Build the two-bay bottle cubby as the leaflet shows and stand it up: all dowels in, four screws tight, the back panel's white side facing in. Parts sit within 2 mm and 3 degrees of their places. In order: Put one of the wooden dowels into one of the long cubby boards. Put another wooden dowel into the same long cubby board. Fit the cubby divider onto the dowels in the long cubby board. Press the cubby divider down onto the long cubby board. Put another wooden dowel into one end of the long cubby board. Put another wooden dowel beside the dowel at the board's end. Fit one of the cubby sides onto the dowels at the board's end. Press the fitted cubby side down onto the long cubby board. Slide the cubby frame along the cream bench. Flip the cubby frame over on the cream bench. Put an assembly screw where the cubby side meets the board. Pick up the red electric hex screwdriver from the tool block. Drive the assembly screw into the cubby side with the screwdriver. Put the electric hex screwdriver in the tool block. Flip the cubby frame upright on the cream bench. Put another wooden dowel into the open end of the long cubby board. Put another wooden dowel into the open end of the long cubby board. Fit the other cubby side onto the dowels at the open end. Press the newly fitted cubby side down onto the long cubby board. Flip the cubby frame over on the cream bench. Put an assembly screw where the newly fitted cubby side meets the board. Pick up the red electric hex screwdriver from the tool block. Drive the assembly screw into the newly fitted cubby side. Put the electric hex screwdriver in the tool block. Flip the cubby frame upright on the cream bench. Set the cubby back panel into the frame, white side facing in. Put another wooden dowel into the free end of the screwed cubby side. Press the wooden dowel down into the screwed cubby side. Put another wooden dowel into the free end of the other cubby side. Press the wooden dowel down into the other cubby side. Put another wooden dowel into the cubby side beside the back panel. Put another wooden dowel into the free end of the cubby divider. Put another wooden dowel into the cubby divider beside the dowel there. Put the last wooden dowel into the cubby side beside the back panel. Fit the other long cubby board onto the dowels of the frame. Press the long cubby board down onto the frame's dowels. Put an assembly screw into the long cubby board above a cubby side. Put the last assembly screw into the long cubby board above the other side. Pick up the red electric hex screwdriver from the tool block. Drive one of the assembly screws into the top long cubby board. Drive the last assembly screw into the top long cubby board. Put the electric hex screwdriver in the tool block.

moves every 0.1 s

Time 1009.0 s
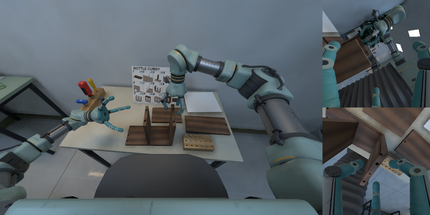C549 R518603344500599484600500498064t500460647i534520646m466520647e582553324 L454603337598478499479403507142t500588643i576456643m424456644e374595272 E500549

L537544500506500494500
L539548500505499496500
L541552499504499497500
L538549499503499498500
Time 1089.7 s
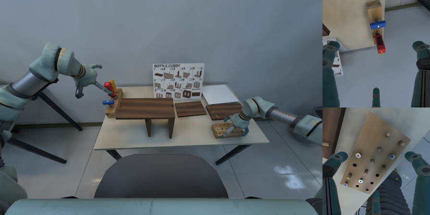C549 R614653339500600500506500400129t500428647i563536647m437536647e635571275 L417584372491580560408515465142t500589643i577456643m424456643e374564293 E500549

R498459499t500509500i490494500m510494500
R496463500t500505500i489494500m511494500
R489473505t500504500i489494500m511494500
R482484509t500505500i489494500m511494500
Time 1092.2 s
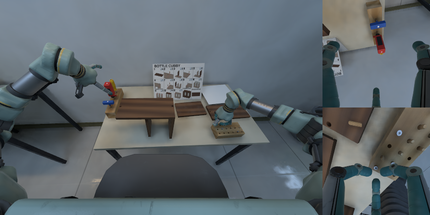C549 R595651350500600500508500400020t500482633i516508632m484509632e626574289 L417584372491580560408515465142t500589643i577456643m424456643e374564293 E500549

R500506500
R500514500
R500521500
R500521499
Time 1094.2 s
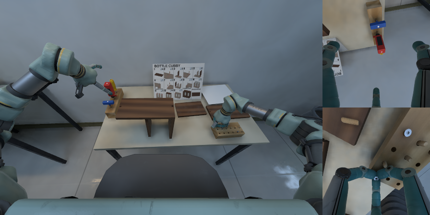C549 R595659350500600500508500400002t500491630i508505630m492504630e624578289 L417584372491580560408515465142t500589643i577456643m424456643e374564293 E500549

R500484499
R500475499
R500469499
R500464499500501501500
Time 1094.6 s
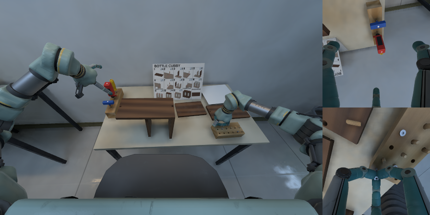C549 R595653350500600500508500400002t500492631i508505631m492504631e626575289 L417584372491580560408515465142t500589643i577456643m424456643e374564293 E500549

R499459499
R496457499500503501500
R492457499500504500500
R487460499500505500500
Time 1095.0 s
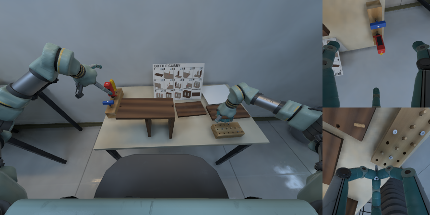C549 R594640350499600501506501400002t500492631i508505631m492504631e628569288 L417584372491579560408515465142t500589643i577456643m424456643e374564293 E500549

R482462499500506500500
R477464499500506500500
R473465499499506500500
R470467499499506500500
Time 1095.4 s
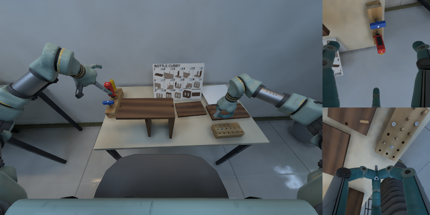C549 R588629350499600501499501400002t500492631i508505631m492504631e627565291 L417584372491580560408515465142t500589643i577456643m424456643e374564293 E500549

R468469499500507500500
R466471500500507500500
R465472499500507500500
R463473500500506500500
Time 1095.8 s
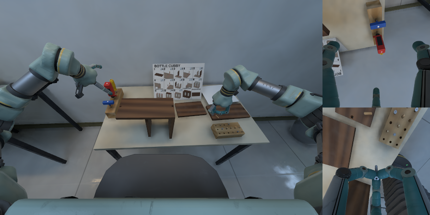C549 R577620350500600501492501400002t500492631i508505631m492504631e623561296 L417584372491580560408515465142t500589643i577456643m424456643e374564293 E500549

R462474499500507500500
R461475499500507500500
R460476499500507500500
R459477499500507500500
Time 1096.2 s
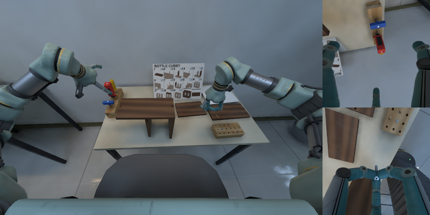C549 R565613351500600501484501401002t500492631i508505631m492504631e618558303 L417584372491580560408515465142t500589643i577456643m424456643e374564293 E500549

R458478499500507500500
R458478499500507500500
R459480499499507501500
R459481499500507501500
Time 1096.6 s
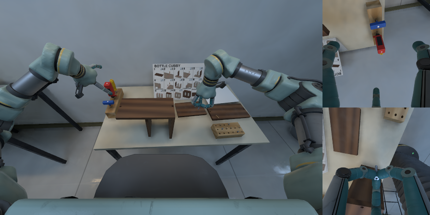C549 R552606351500600501477501403002t500492631i508505631m492504631e609556310 L417584372491580560408515465142t500589643i577456643m424456643e374564293 E500549

R459482499500507501500
R459483499500507500500
R459483499500507500500
R459485499500507500500
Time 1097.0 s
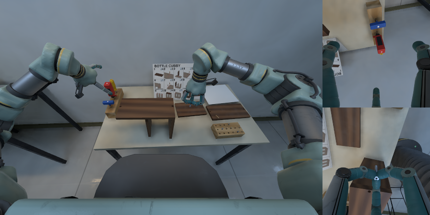C549 R539601351500600500470500405002t500492631i508505631m492504631e600554316 L417584372491580560408515465142t500589643i577456643m424456643e374564293 E500549

R460486499500508500500i476485473
R461488499500508500500
R462489499500508500500
R464492499500509500500
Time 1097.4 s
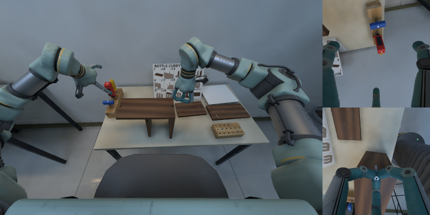C549 R527597351500600500461500408002t500492631i508505631m492504631e589552321 L417585372491580560408515465142t500589643i577456643m424456643e374564293 E500549

R466496499500510501500
R474499499500509501500
R484501499
hold
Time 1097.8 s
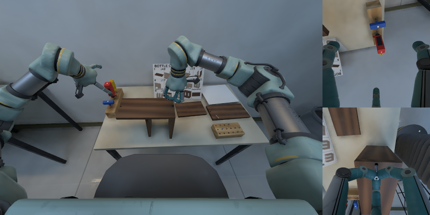C549 R518597351499600500453500412002t500492631i508505631m492504631e582552324 L417585372491580560408515465142t500589643i577456643m424456643e375564293 E500549

hold
hold
R501498498
hold
R501501498
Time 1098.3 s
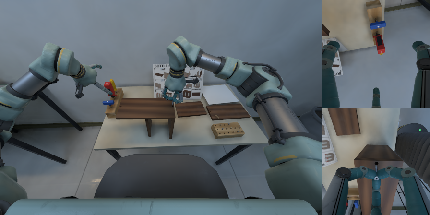C549 R517597351499600500452500412002t500492631i508505631m492504631e581552324 L417584372491580560408515465142t500589643i577456643m424456643e374564293 E500549

R502507498501500499500
R503512498
R503514498
R502514498
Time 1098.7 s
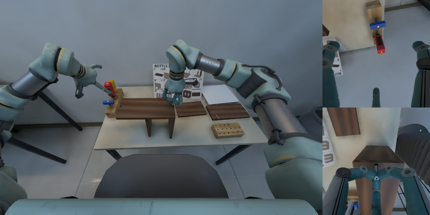C549 R517600351500600501452501412002t500492631i508505631m492504631e581554324 L417585372491580560408515465142t500589643i577456643m424456643e375564293 E500549

R501514499
R501512499
hold
hold
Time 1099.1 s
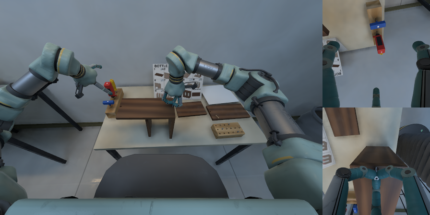C549 R517604351500600501452501412002t500492631i508505631m492504631e581557324 L417585372491580560408515465142t500589643i577456643m424456643e375564293 E500549

hold
hold
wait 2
R502499499
Ri477484472m523486474
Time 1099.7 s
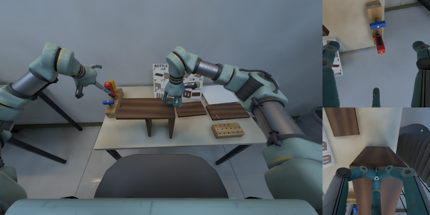C549 R517604351500600501452501412002t500492631i508505631m492504631e582557324 L417585372491580560408515465142t500589643i577456643m424456643e375564293 E500549

R503499498
hold
hold
R502499499
hold
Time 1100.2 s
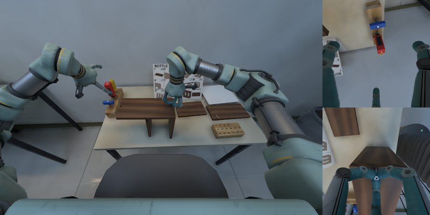C549 R518604351500600501452501412002t500492631i508505631m492504630e582557324 L417585372491580560408515465142t500589643i577456643m424456643e375564293 E500549

hold
Rt500510492i486491488m513492489
Rt500500499i499500500m501500500
Rt500498500i501501500m499501500
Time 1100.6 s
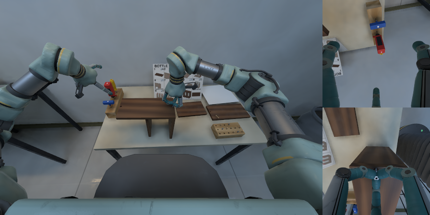C549 R518604351500600501452501412002t500491631i508505631m492504631e582557324 L417585372491580560408515465142t500589643i577456643m424456643e375564293 E500549

Rt500497500i502501500m498501500
Rt500496500i503502500m497502500
Rt500493500i507504500m494504500
Rt500493501i506503501m492505501
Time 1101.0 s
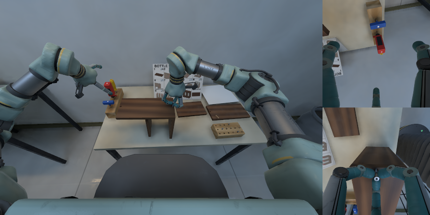C549 R518604351500600501452501412011t500486631i511507631m489506631e582557324 L417584372491580560408515465142t500589643i577456643m424456643e375564293 E500549

Rm495503501
Ri502501501
Rt500499501m500500501
Rm500500501
hold
R501492498i501500500
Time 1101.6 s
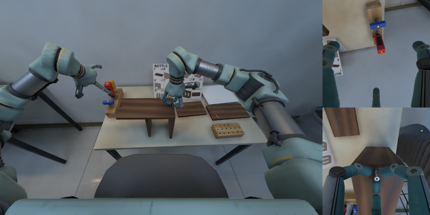C549 R518604351500600501452501412021t500481633i516509632m484510633e582557324 L417585372491580560408515465142t500589643i577456643m424456643e374564293 E500549

R501479498
R502467500501500501500e499483501
R505461502503500502500
R511464504505500503500
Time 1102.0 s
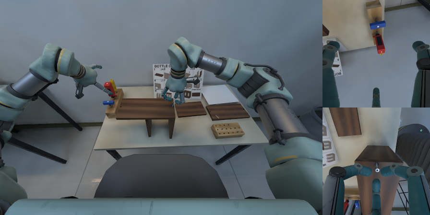C549 R518596352499600502452502412022t500481633i516509632m484510633e582553324 L417585372491580560408515465142t500589643i577456643m424456643e375565293 E500549

R522473505507500504500
R531481506508500505500
R539487506508500506500
R542491504508500506500
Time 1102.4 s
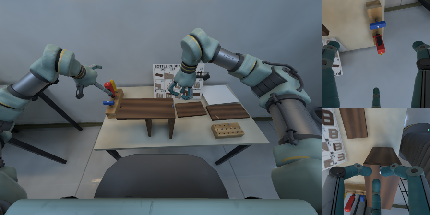C549 R527590354494599511452506412022t500481633i516509632m484510633e591551321 L417585372491580560408515465142t500589643i577456643m424456643e374565293 E500549

R543493503508500505500
R544494502508500505500
R544494502507500504500
R545495501507500504500
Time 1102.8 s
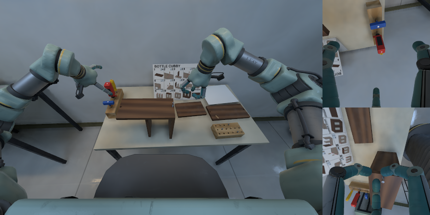C549 R540588355489598519452511413022t500481633i516509632m484510633e604553314 L417585372491580560408515465142t500589643i577456643m424456643e374565293 E500549

R545496501507500504500
R545497501507500504500
R546497501507500505500
R547497501507500505500
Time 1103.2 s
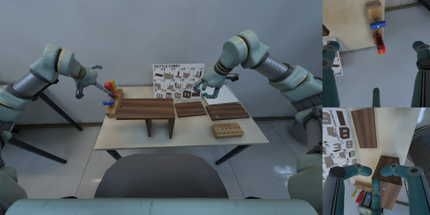C549 R554587356484595526451515414022t500481633i516509632m484510633e616555304 L417585372491580560408515465142t500589643i577456643m424456643e374565293 E500549

R548497501507500505500
R548498500507500504500
R548499500507500504500
R548500500507500504500
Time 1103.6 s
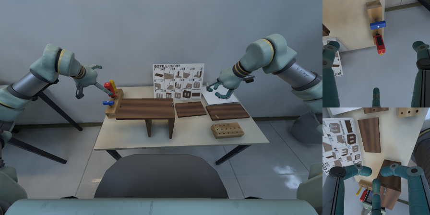C549 R569587357479592533450519415022t500481633i516509632m484509633e627557292 L417585372491580560408515465142t500589643i577456643m424456643e374565293 E500549

R548501501507500504500
R547501501508500504500
R546502501508500505500
R545503501508500505500
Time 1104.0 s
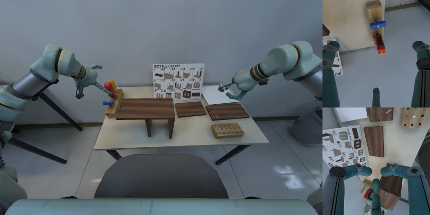C549 R583588358475588540449524417022t500481633i516509632m484509633e635559280 L417585372491580560408515465142t500589643i577456643m424456643e374565293 E500549

R544505500507500505500
R543507500507500504500
R541509501507501504500
R539512502508500504500
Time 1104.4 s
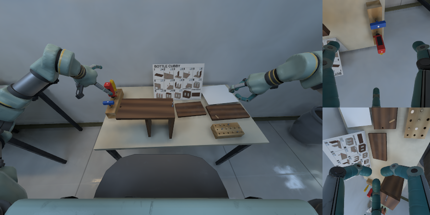C549 R597590358471583547448527419022t500481633i516509632m484509633e639560269 L417585372491579560408515465142t500589643i577456643m424456643e374565293 E500549

R535517502508500505500
R530521502508500505500
R522525503508501505500
R514522503
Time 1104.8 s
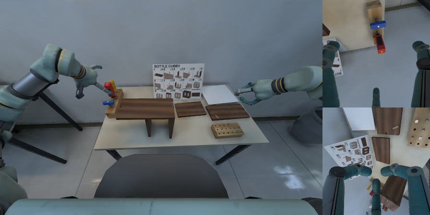C549 R606597360467577554447531422022t500481633i516509632m484509633e642561261 L417585372491579560408515465142t500589643i577456643m424456643e374565293 E500549

R508515502504501502500
hold
hold
hold
R499499498
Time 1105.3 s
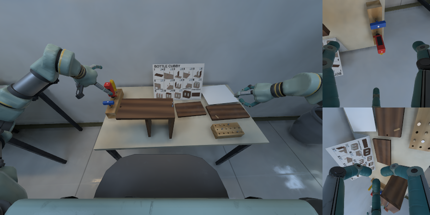C549 R607600360466576556446533423022t500481633i516509632m484509633e642562258 L417585372491580560408515465142t500589643i577456643m424456643e374565293 E500549

hold
B503503495
B511511482
B522523463
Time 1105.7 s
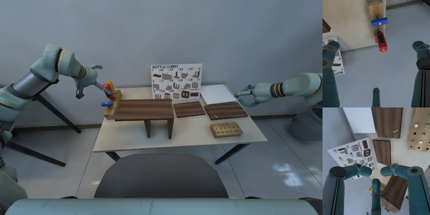C549 R607600361466575556446533423022t500481633i516509632m484509633e642562261 L416584373490579560407515465142t500589643i577456643m424456643e373565292 E500549

B531532448
B537536440
B537536441
B531531450
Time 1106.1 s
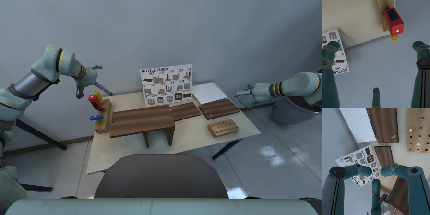C549 R607600360466576555446532422022t500481633i516509632m484509633e645562259 L417586373491580559408516465142t500589643i577456643m424456643e376565289 E500549

B520521466
B509508485
hold
hold
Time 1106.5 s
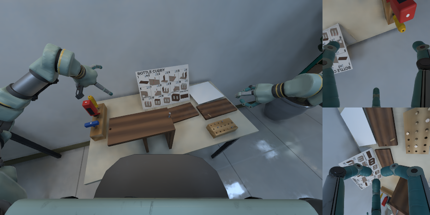C549 R608600359466576556446533423022t500481633i516509632m484509633e643561257 L417585371490579560408515465142t500589643i577456643m424456643e374564293 E500549

hold
hold
hold
hold
